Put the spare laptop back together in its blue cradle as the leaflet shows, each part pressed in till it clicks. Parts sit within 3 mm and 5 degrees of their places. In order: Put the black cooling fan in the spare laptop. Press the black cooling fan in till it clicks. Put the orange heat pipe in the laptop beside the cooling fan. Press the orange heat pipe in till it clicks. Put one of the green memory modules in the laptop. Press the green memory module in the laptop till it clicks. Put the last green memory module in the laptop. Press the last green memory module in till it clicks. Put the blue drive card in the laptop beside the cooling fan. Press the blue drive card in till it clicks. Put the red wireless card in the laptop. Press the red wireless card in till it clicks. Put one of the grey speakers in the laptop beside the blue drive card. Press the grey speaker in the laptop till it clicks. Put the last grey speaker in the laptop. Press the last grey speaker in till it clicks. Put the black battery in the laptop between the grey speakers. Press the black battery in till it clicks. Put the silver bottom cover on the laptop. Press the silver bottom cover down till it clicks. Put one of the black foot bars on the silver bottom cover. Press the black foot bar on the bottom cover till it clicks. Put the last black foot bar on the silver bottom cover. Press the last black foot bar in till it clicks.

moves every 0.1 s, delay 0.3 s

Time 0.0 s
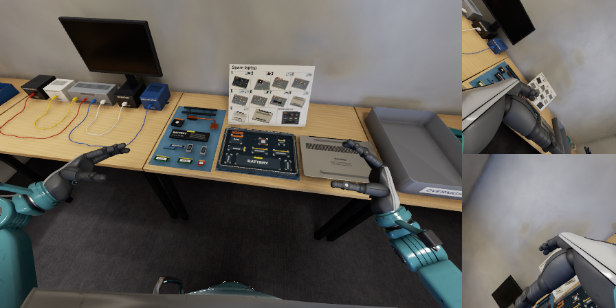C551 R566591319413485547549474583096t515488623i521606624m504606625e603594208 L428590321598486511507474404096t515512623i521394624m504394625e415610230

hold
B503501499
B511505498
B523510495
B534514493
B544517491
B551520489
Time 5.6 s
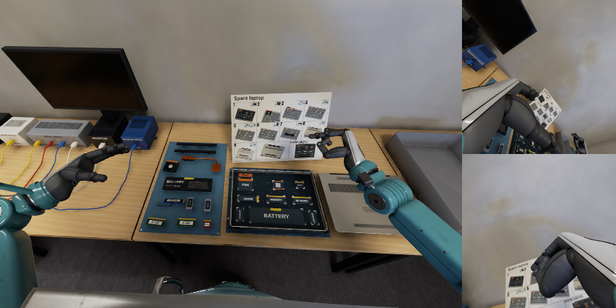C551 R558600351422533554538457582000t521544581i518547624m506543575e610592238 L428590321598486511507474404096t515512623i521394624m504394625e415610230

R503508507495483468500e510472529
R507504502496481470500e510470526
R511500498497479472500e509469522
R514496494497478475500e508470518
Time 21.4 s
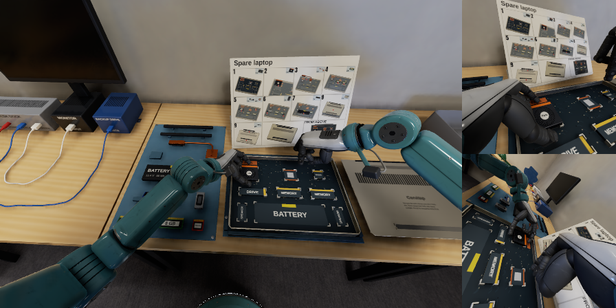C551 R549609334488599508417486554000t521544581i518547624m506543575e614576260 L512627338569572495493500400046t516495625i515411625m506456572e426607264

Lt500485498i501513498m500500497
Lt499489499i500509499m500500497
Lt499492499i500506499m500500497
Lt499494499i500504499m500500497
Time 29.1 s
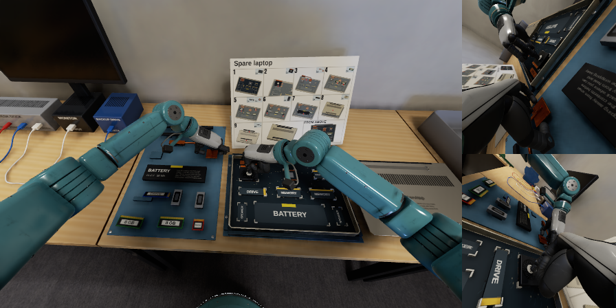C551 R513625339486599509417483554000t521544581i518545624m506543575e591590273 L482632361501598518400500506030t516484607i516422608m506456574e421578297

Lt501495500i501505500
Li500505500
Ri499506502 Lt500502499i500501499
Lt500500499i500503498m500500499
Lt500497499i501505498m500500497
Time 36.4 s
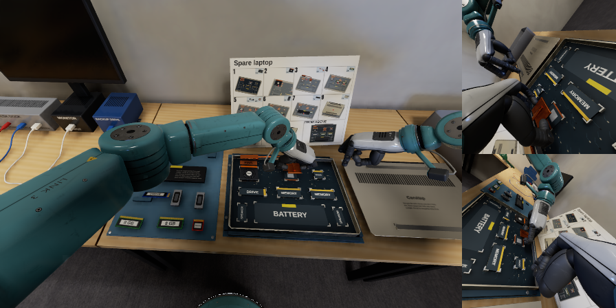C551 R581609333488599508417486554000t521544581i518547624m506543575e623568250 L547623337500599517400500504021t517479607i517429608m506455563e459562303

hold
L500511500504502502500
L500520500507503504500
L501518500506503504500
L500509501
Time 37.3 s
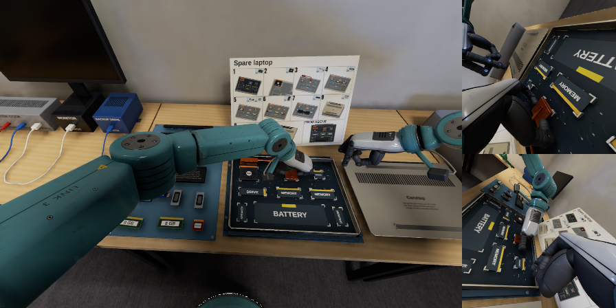C551 R581609333488599508417486554000t521544581i518547624m506543575e623568250 L547630338497597524400495508021t517479607i517429608m506455563e462565300

Lt500502500i500499500
Lt500502500i500498500
Lt499503500i500497501
Lt497505501i499493501m500500502
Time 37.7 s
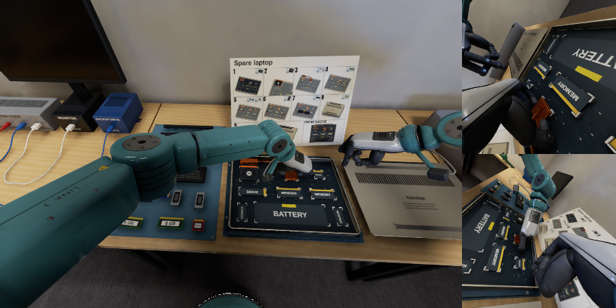C551 R581609333488599508417486554000t521544581i518547624m506543575e623568250 L547631338497597524400495508022t517479607i517428607m506455563e462566300

Lt499505501i499492501m500501506
Lt500502501i499492502m500502507
Lt501500500i499494502m500501507
Li499495502m500500505
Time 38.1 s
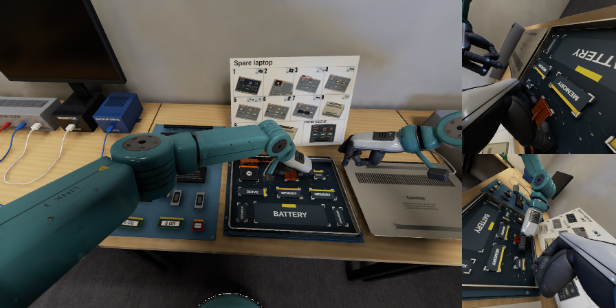C551 R581609333488599508417486554000t521544581i518547624m506543575e623568250 L547631338497597524400495508027t516483607i517426607m506455563e462566300

Lm500500504
hold
Lm500500501
Li499497502
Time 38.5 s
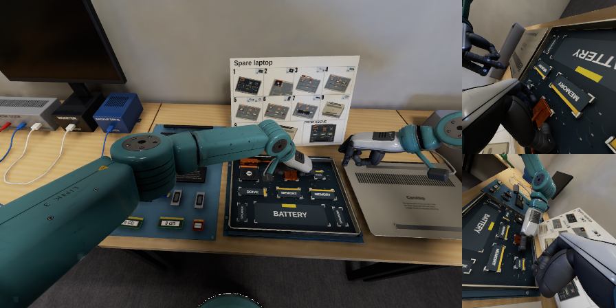C551 R581609333488599508417486554000t521544581i518547624m506543575e623568250 L547631338497597524400495508031t516485608i516421608m506457572e462566300

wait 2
L499498500t499502501i499496504e499494502
L498493500
L498486501i499496503
L499482500i500501500
L500487500i501503499
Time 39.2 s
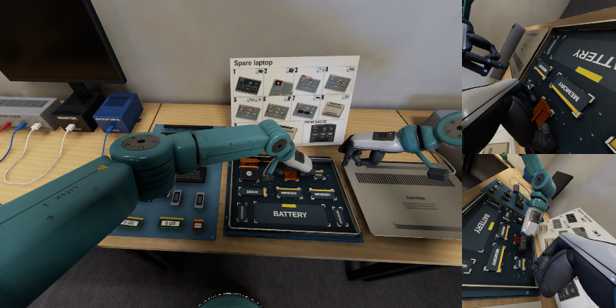C551 R581609333488599508417486554000t521544581i518547624m506543575e623568250 L547630338498597524400496508032t516485608i515419609m506457574e462565301

L500495500i501504498
hold
hold
hold
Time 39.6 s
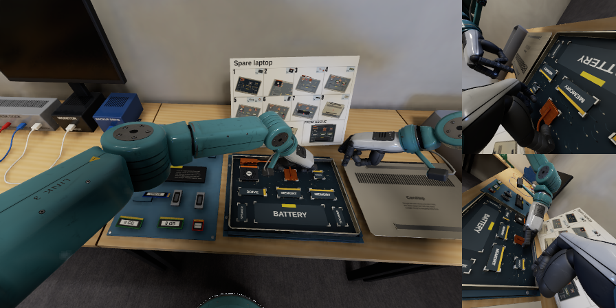C551 R581609333488599508417486554000t521544581i518547624m506543575e623568250 L546625338497597524400495508035t515487609i515417612m506457574e460561303

Lt500501504i499497505
Lt502508511i499489512
Lt502516514i499480513
Lt498520510i501483508
Lt500516504i502488502
Lt499509500i501495500
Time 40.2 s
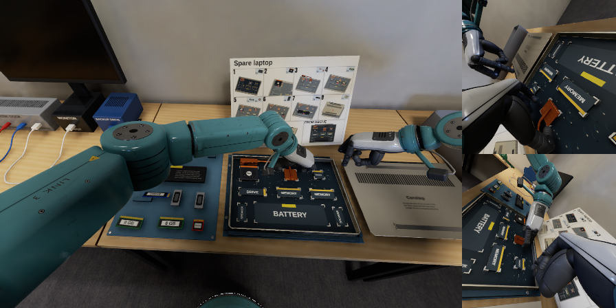C551 R581609333488599508417486554000t521544581i518547624m506543575e623568250 L546624338497597524400495508043t516492617i514411620m506457574e460561303

Lt500504499
hold
L500499500
L499495500
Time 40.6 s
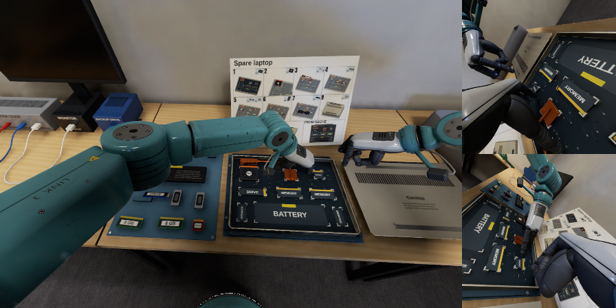C551 R581609333488599508417486554000t521544581i518547624m506543575e623568250 L546624338497597524400495508070t516511623i515394624m506457574e460561303

L498491500
L498486500
R499500500 L496483499499499500500t500498501i500504501
R493500501 L489484496498497498500t500492501i500509501
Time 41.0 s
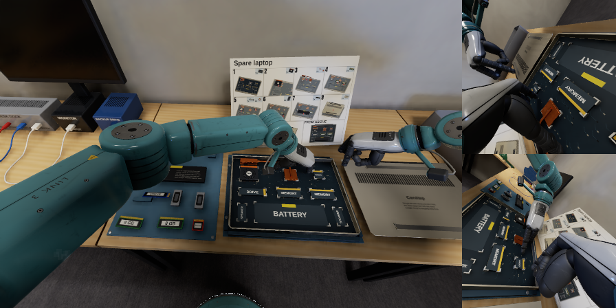C551 R581609333488599508417486554000t521544581i518547624m506543575e623568250 L546623338497597524400495508071t515512623i515396624m506457574e459561303

R484500502 L480487492497495497500t500488501i500512500
R475500504 L472491489494491494500t500487501i500507499
R467500506 L468496488491487492500i500504498e453502504
R459501507 L466500487490486491500i500506499
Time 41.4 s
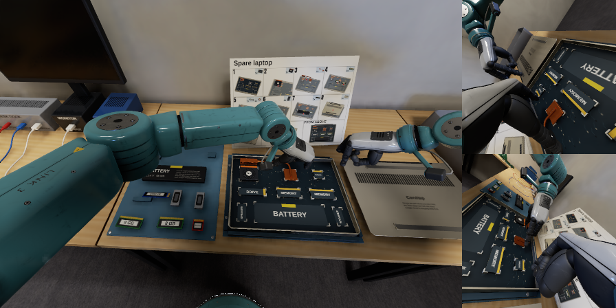C551 R579609333488599507417486554000t521544581i518547624m506543575e623568250 L543617336498597523400497505062t515509624i515405627m506457574e455558305

R453504507 L465501486490486491500t500497498i500511500
R453512507 L465502486490485491500t500492499i500513500
R458520506 L465502486490485491500t500490500i500505500
R468525504 L466501487490485491500t500489500i500505500
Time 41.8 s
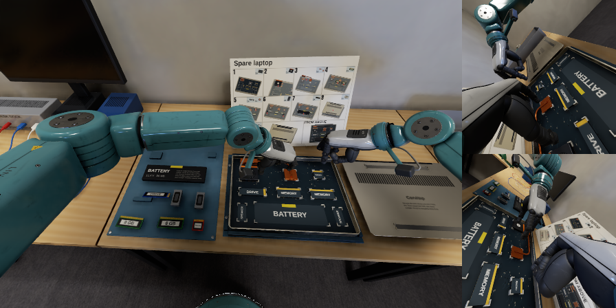C551 R564609336488599507417486554000t521544581i518547624m506543575e619572255 L530615331506599512401508487046t515497625i515414625m506457574e436559307

R477526502 L466502486490485491500t500496500i500506500
R486523501 L466502486490486491500t501482497i502522495m500500498
R492517500 L466502486490486491500t500499500i499500500m500500501
R496509500 L465502486490486491500t500495500i500501500m500500501
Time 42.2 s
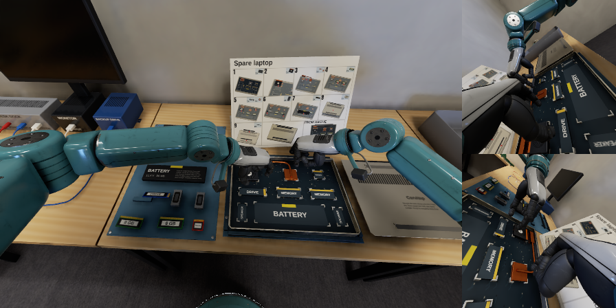C551 R548618338489599507417486554000t521544581i518547624m506543575e611579262 L515616325518598500408517464030t516486625i515424625m506457574e416565302

L465502486490485491500t499504501i499489502
L465502486490485491500
R501500500 L466503486491486491500
L466503486491486491500e467498465
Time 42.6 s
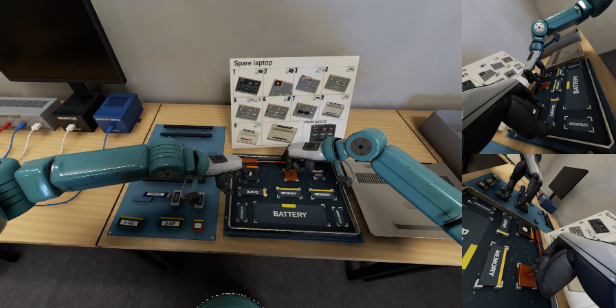C551 R545624338488599507417486554000t521544581i518547624m506543575e608582262 L501616319532594491421522443020t516479624i516431625m506457574e399570291

L465502485490485491500
L465502485490485491500
L466502485491486491500
L466503485491486491500
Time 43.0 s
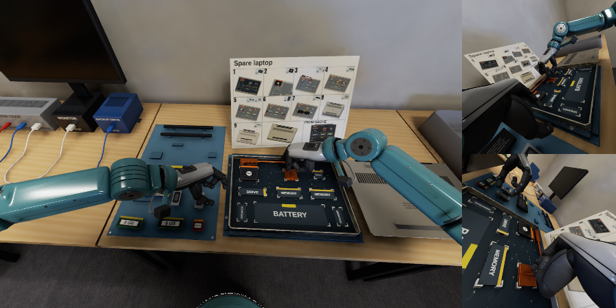C551 R545624338488599508417486554000t521544581i518547624m506543575e608582262 L487617313547588487438522424025t515481624i515425625m506457574e384572276

L466503485490486491500
L466503485490485491500
L467503486490485491500
L471505487491487491500
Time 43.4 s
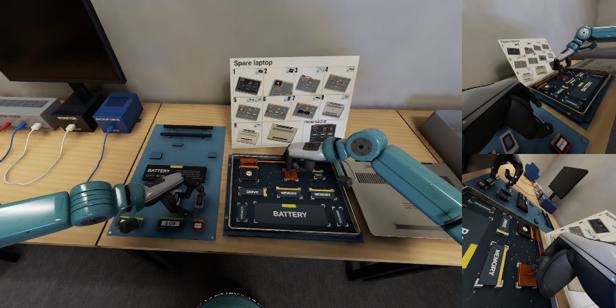C551 R545624338488599508417486554000t521544581i518547624m506543575e608582262 L473617306560579487459517410025t515481624i515425625m506457574e372568260

L476507489492488492500
L482510491492488493500
L487513493492488493500
L491514495494491495500
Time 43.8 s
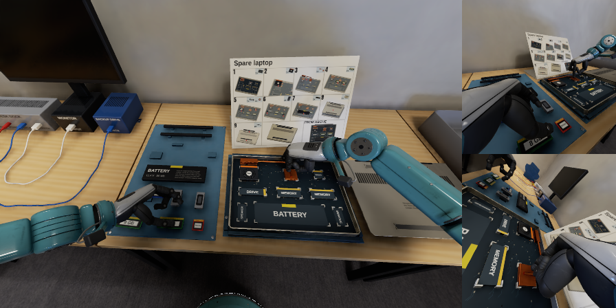C551 R545624338488599508417486554000t521544581i518547624m506543575e608582262 L460618301572569490479508403025t515481624i515425625m506457574e366561246

L495512498
L499508500
hold
hold
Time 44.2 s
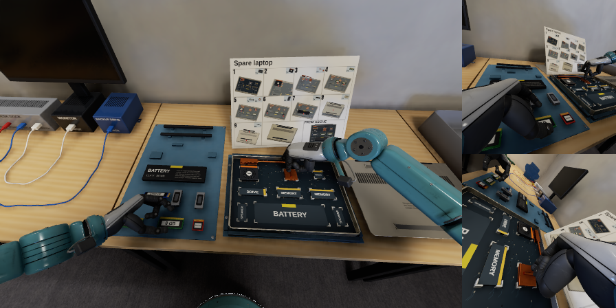C551 R545624338488599508417486554000t521544581i518547624m506543575e608582262 L455623299578562495494500400025t515481624i515425625m506457574e365563236

hold
R500507499 L500507500
R501514499 L500513499
R501518498 L500513500
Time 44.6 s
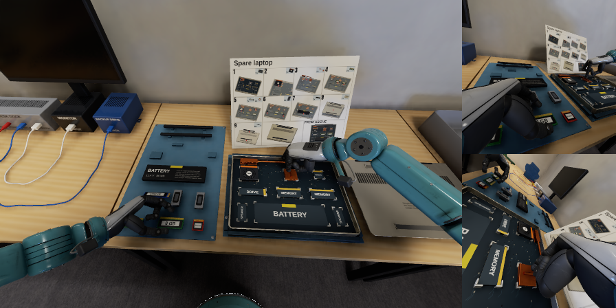C551 R545624338488599508417486554000t521544581i518547624m506543575e608582262 L455624299578562495494500400025t515481624i515425625m506457574e366565235

R503520497 L500509500
R504521496i499503501 L501505501
R504521496
Ri499504501
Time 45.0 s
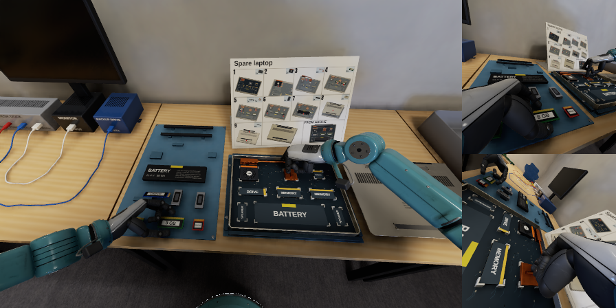C551 R545626339487599509417484554000t521544581i518545624m506543575e608583262 L455629299579562495494500400025t515481624i515425625m506457574e367567236

Lt500496500i500502500
Lt500494500i500505500
Ri498506502
Ri498507502 Lt500495500i500505500
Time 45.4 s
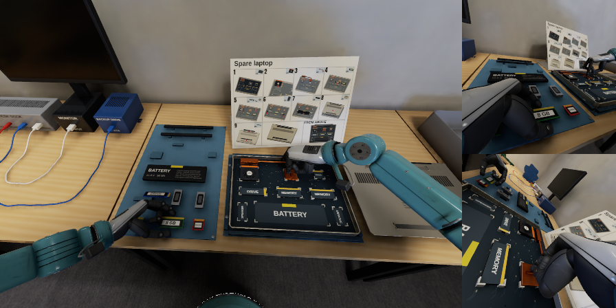C551 R545626339486599510417483554000t521543581i518545623m506543575e608584262 L455630299579562495494500400025t515481624i515425625m506457574e368568236

Lt500496500i500505500
Ri499506502 Lt500496500i500505500
Ri498508502 Lt500498499i500502499
Lt501492498i501508498m500500498
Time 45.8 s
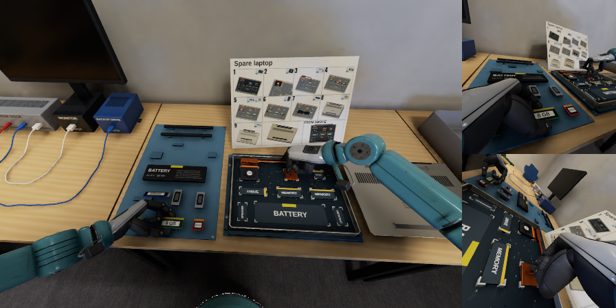C551 R545626339487599509417484554000t521543581i518545623m506543575e608584262 L455629299578562495494500400016t515474624i515430625m506457574e368568236

Ri498507502 Lt501487496i502513496m500500497
Ri499506502 Lt501485496i502515496m500500497
R502517497 Lt501485496m500500497
R501502499i498508502 Lm500500497
R499488500 Lm500500497
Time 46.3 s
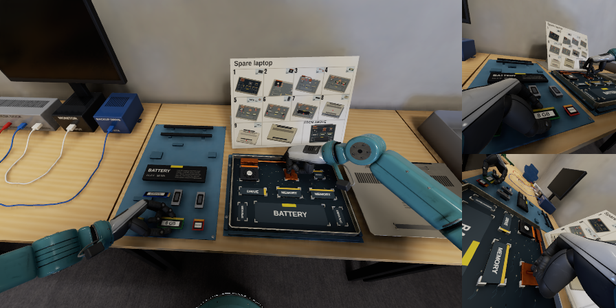C551 R545626339487599510417483554000t521543581i518545624m506543575e608584262 L455629299578562495494500400013t516472624i516433625m506457572e367568236

R498485501i498508502 Lm500500497
R499489501i500502501
Ri500499500 Lm500500497
hold
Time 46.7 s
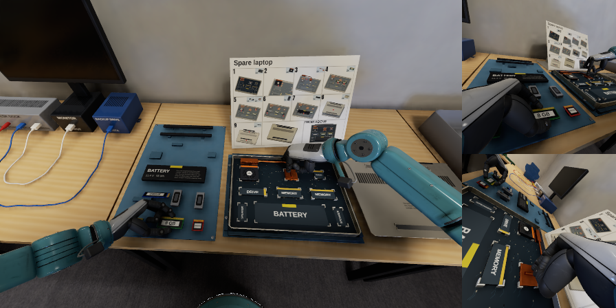C551 R545623338488599507417486554000t521544581i517549625m506543575e608583262 L455629299578562495494500400013t515472624i516433625m506457568e367568235

R500499500 L500500500m500500497
R501491499i500499500 L500497500
R505482497 L500493500
R515478492 L503485501m500499499
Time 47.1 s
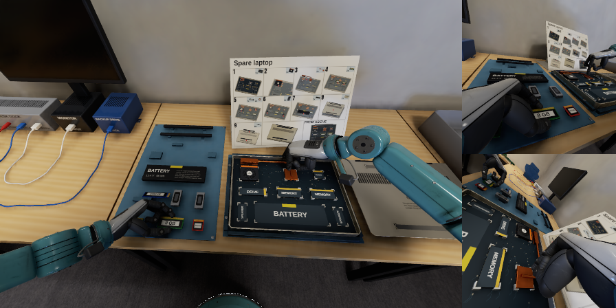C551 R545622338488599508417486554000t521544581i517548625m506543575e608582263 L455629299578562495494500400013t515472624i516433625m506457565e367568235

R526479486 L509480502
R535485480e527479476 L523481506e502505513
R540491477 L537486509e511523519
R542495477 L546493513e521539521
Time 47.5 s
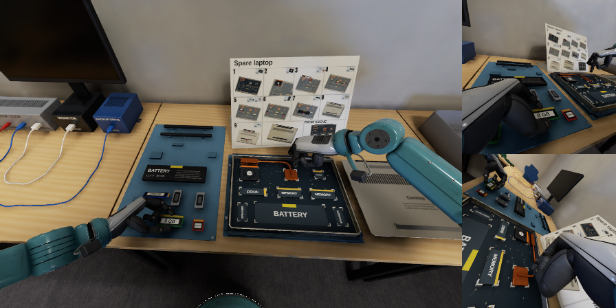C551 R549614336489599508417486554000t521544581i517548625m506543575e611579261 L456625299578562495494500400013t515472624i516433625m506456563e367566235

R542496477 L550498513e530548521
R538496479 L552500513500499500500e536549521
R533497482 L552500513
R525497486 L552499514
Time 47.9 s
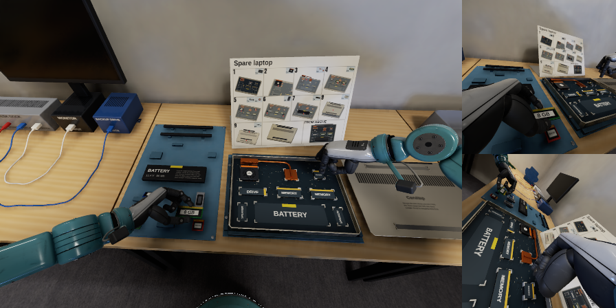C551 R566610326488599508417486554000t521544581i517548625m506543575e622570249 L472620303578562495494500400013t515472624i516433625m506456563e371574242

R518498490 L552500513
R510500495 L552500513
L552500513500499500500e551524521
L552500514
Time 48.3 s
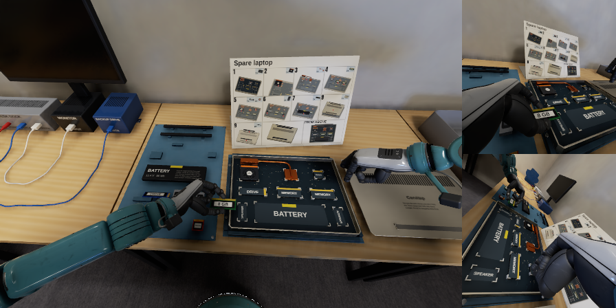C551 R578609319488599508417486554000t521544581i517548625m506543575e629560239 L494620309579562496494500400013t515472624i516433625m506456563e388593251

L551500514
L551500513
L549500513500499500500e550505515
L544502511e544501513
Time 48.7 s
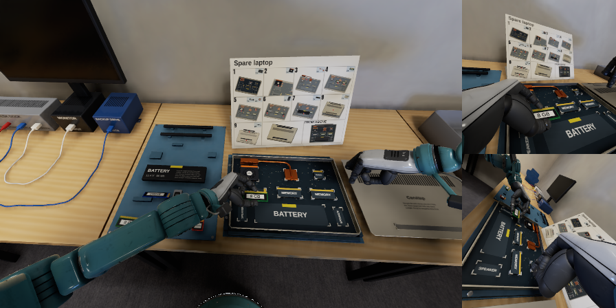C551 R580609318488599508417486554000t521544581i517548625m506543575e630558237 L516620314579562496495500400013t515472624i516433625m506456563e409604260

R500500500 L536504509
L523509506
L511511504
L504508501
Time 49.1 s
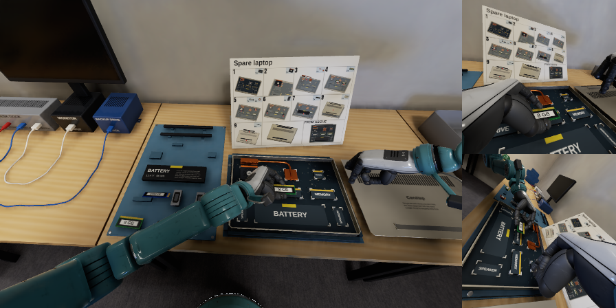C551 R580609318488599508417486554000t521544581i517548625m506543575e630558237 L536620319578562496496499400013t515472624i516433625m506456563e430607266

hold
hold
hold
L499505500
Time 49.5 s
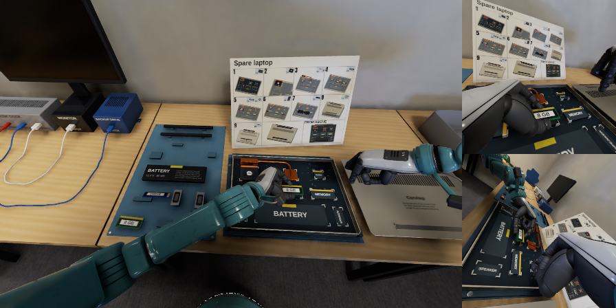C551 R580609318488599508417486554000t521544581i517548625m506543575e630558237 L541624320579562496496500400013t515472624i516433625m506456563e437607266

L499509500501500500500
L499509500
L500506500
L500504500
Lt502489497i501511497
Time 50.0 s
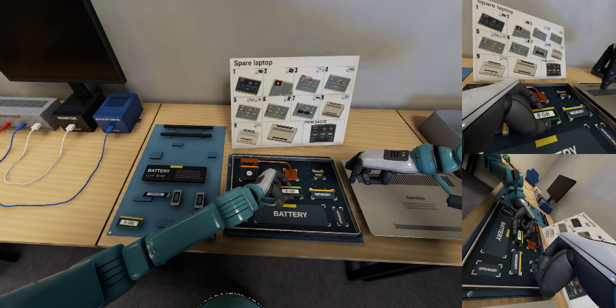C551 R580609318488599508417486554000t521544581i517548625m506543575e630558237 L541626320579562497496500400013t515472624i516433625m506456563e437607265

Lt500496499i500504499
Lt500501500i500499500
Lt500501500
Lt500502500i501498500
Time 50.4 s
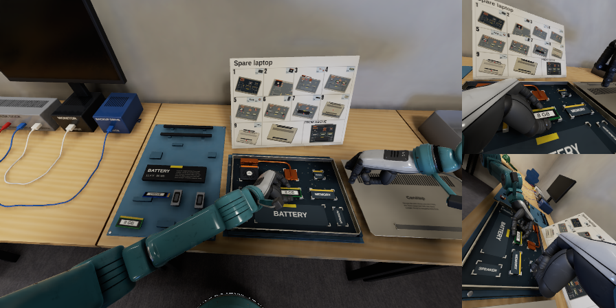C551 R580609318488599508417486554000t521544581i517548625m506543575e630558237 L541627320579562497496501400013t516473624i515433625m506456563e437608265

Lt500502500i501498500
Lt500504500i500496500
L500501500i500498500
hold
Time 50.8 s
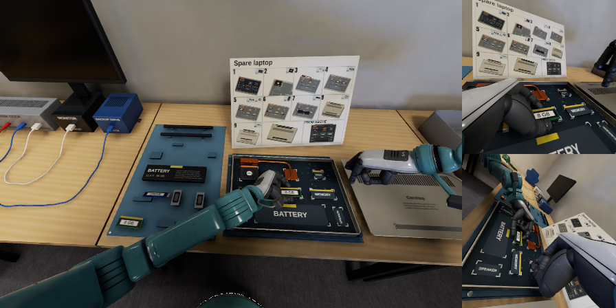C551 R580609318488599508417486554000t521544581i517548625m506543575e630558237 L541627320579562497496500400017t516475624i516430625m506456563e437608265

hold
L500500500t499501500
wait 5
L500495499t498504500i499498500m500501505
R499500500 L499490498t498505500m500501507
R493500500 L494482498t499504500i499498500m500501507
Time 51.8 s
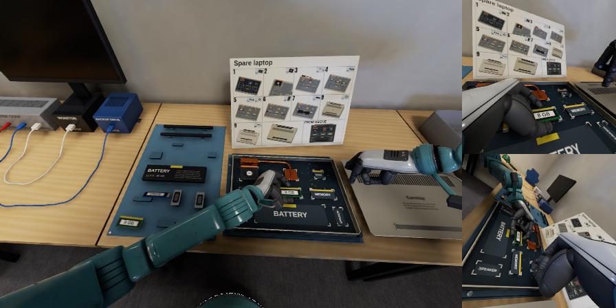C551 R580609318488599508417486554000t521544581i517548625m506543575e630558237 L541627320579562497496500400021t516478624i516428625m506456563e437608265

R485500501 L487477497t501501500m500500506
R475500501 L472481495t501499500e472497503
R466500502 L457488492m500499503
R457501502 L448495490500501500500
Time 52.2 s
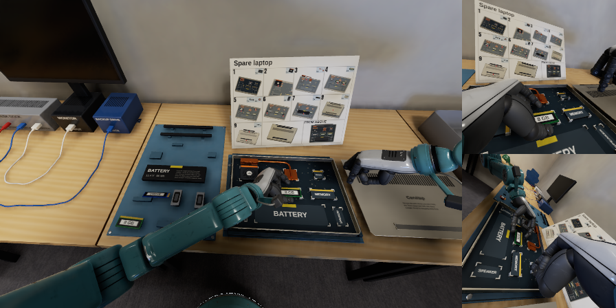C551 R578609318488599507417486554000t521544581i517548625m506543575e629558237 L539622319579562497496500400026t514482624i515426625m506457570e436608265

R452503502 L446499490m500500501
R452510502 L446501490500502501500e444484488
R456517502 L446500490e444479488
R465523502 L446500490499502500500
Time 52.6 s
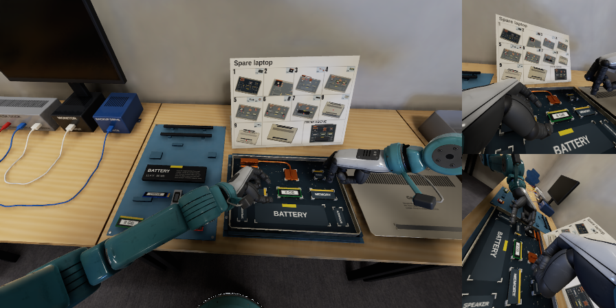C551 R563609319489599507417486554000t521544581i517548625m506543575e627564242 L521617316578562497496501400025t515481624i515425625m506456574e420606263

R475526501 L446500490
R485523500 L446501490500501500500
R492517500 L446501490500501500500
R497508500 L446500490500502501500
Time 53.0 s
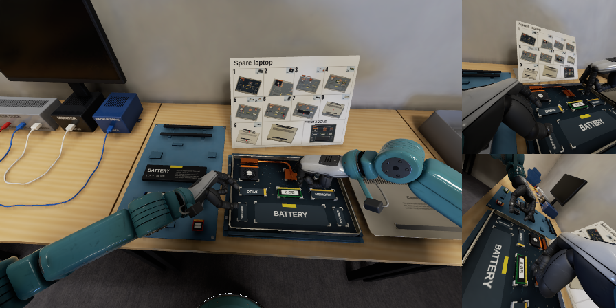C551 R546617320488599507417486554000t521544581i517548625m506543575e619576250 L498617312578562495493500400025t515481624i515425625m506457574e397598257

R499503500 L446500491
L446501490
L447501490500501500500
L456501492
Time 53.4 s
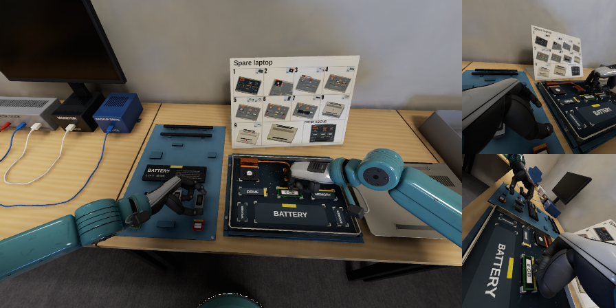C551 R543623320488599508417486554000t521544581i517548625m506543575e616580251 L475617308577563494492500400025t515481624i515425625m506457574e376581249

L466501494500501500500
L472500495
L474500495
L479501496500501500500
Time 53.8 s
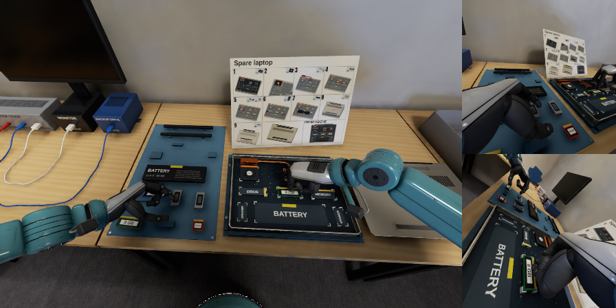C551 R543623320488599508417486554000t521544581i517548625m506543575e615580251 L455618305577563493491500400025t515481624i515425625m506457574e365560242

L484501497
L486500498
L487500497e498492496
L488501497e498495495
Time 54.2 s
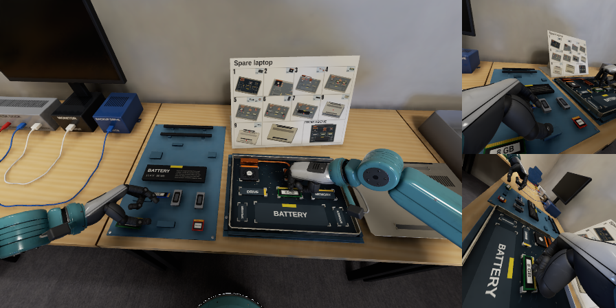C551 R543623320488599508417486554000t521544581i517548625m506543575e615580251 L445618303577563492489501401025t515481624i515425625m506457574e362550240

L487501497e498496494
L487500498e499497492
L486500497500501500500e499499487
L478504496500501501500e500502485
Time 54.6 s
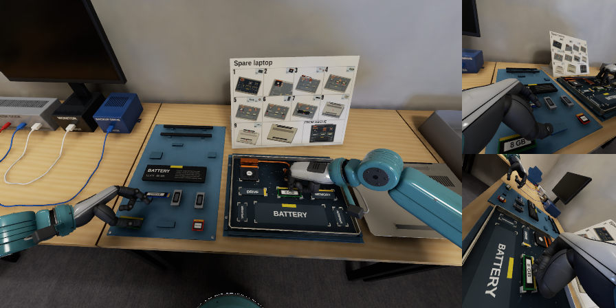C551 R543623321488599508417486554000t521544581i517548625m506543575e615580251 L439618302577563492489501401025t515481624i515425625m506457574e362546239

L471510495499501501500e501504483
L477514495e501506488
L488515498
L497511500
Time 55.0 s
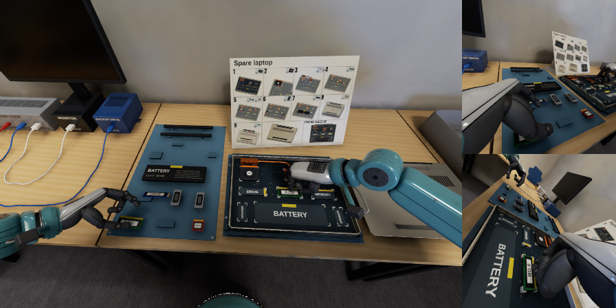C551 R543623320488599507417486554000t521544581i517548625m506543575e615580251 L431619300577564491488500401025t515481624i515425625m506457574e362546234

hold
L500501499
hold
R500501500 L500501500
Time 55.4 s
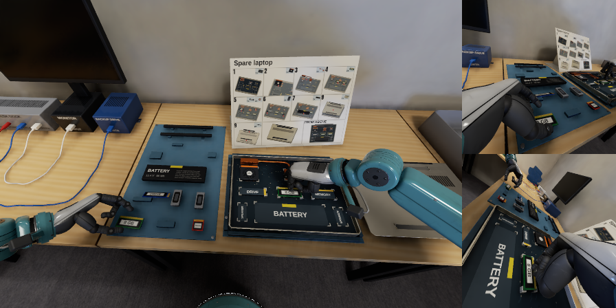C551 R543623320488599507417486554000t521544581i517548625m506543575e615580251 L427624300577564490488500401025t515481624i515425625m506457574e362549232

R501507499 L500506500
R501514499 L501512500
R501517498 L501513500
R503520497i500501500 L501510501
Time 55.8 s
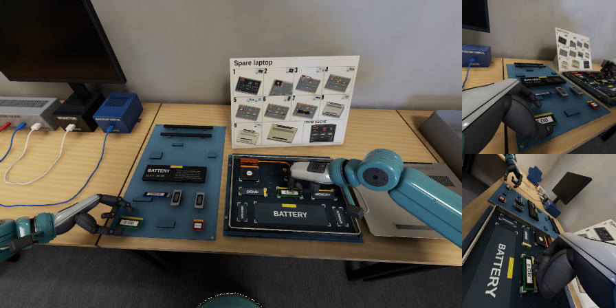C551 R543623321488599508417486554000t521544581i517548625m506543575e615580251 L427624300577564490488500401025t515481624i515425625m506457574e362549232

R504521496 L500506501
R504521496i499504501
hold
Ri499505502 Lt500498500i500501500
